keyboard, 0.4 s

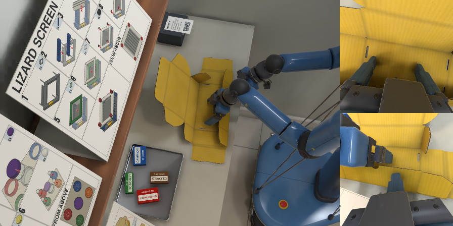R 190 1587 924, -74 66 -15, -20 0 98, 0. L 112 1606 845, -43 90 6, 14 0 99, 94. Base. Camera 2506, -3 89 46, 100 3 0

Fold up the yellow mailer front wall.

R> d27 r7 w4 z40 L> f8 s1 l1 x40
